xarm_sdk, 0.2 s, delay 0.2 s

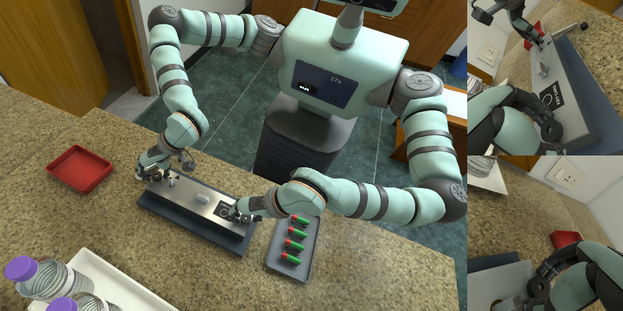R 627 -256 78, 0 1 -100, 60 -80 -1, 31, tips 13 18 105, 20 61 105, 5 62 105. L 598 7 79, 0 2 -100, -43 90 1, 32, tips 13 -17 104, 20 -61 105, 5 -61 105. Base. Camera 852 72 646, -56 -27 -79, -52 85 8
right.set_servo_cartesian([627.0, -255.5, 77.9, -179.2, -0.4, 36.6])
right.set_gripper_position(329)
right.move_thumb(13.1, 17.5, 104.5)
right.move_index(20.1, 61.1, 104.9)
right.move_middle(5.3, 61.6, 105.2)
left.set_servo_cartesian([598.1, 7.2, 78.7, 179.2, 0.4, -154.6])
left.set_gripper_position(333)
left.move_thumb(12.6, -17.2, 104.1)
left.move_index(20.5, -61.3, 104.9)
left.move_middle(4.9, -61.4, 105.4)
base.move(0.0, 0.0, 0.0)

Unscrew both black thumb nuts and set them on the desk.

right.set_servo_cartesian([627.5, -255.0, 77.8, -179.9, 0.1, 24.4])
right.set_gripper_position(237)
right.move_thumb(13.1, 22.5, 104.5)
right.move_index(20.1, 57.7, 104.9)
right.move_middle(5.3, 57.2, 105.2)
left.set_servo_cartesian([599.2, 5.9, 78.9, 180.1, 0.2, -166.7])
left.set_gripper_position(224)
left.move_thumb(12.6, -22.7, 104.6)
left.move_index(20.5, -56.2, 104.9)
left.move_middle(5.9, -56.9, 105.4)
base.move(-0.2, 0.0, 0.0)
